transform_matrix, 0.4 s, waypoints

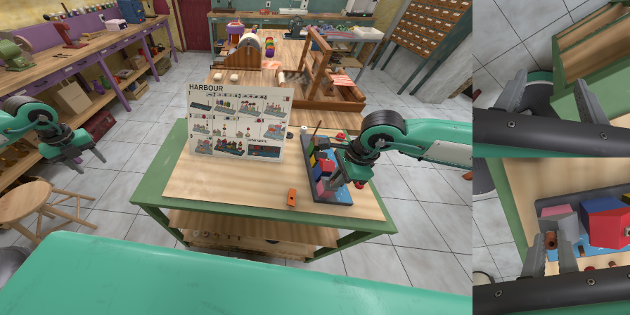R 438 -265 122, 0 1 -100, 100 2 0, 15. L 394 555 123, 1 0 -100, 77 -63 0, 59. Base. Camera 130 11 556, 64 9 -76, 14 -99 0
right matrix: -0.021 1.000 -0.005 0.438 1.000 0.021 0.008 -0.265 0.008 -0.005 -1.000 0.122; gripper: 0.015
left matrix: 0.634 0.773 0.007 0.394 0.773 -0.634 0.001 0.555 0.005 0.004 -1.000 0.123; gripper: 0.059
base: 0.000 0.000 0.000

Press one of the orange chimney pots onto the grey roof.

right matrix: -0.022 1.000 -0.004 0.438 1.000 0.022 0.008 -0.265 0.009 -0.004 -1.000 0.127; gripper: 0.000
left matrix: 0.634 0.773 0.007 0.394 0.773 -0.634 0.000 0.556 0.004 0.005 -1.000 0.123
